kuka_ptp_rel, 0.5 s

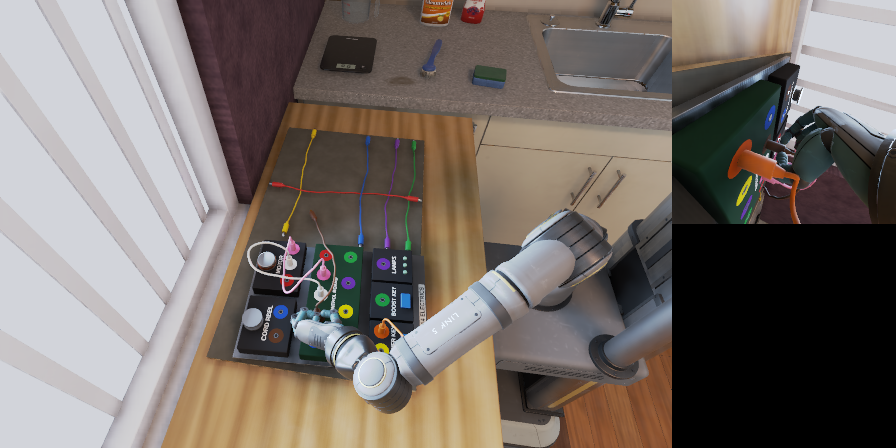R joints -56 41 -18 74 -56 73 42, 529 203 962, 7 -82 -56, 100 5 4, 6, tips 10 26 90, 15 51 93, 5 38 53. Torso joints 466. Base. Camera 448 507 1623, 9 -61 -79, -99 -14 -1

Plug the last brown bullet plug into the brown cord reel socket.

PTP_REL {A1 0.01, A2 -0.75, A3 0.24, A4 -3.20, A5 0.58, A6 2.32, A7 -3.30}
GRIP(11.6)
SET_thumb({thumb_x 3.5, thumb_y -0.2, thumb_z 0.9})
SET_index({index_x -0.1, index_y -0.1, index_z -1.2})
SET_middle({middle_x 0.0, middle_y 0.0, middle_z 7.1})
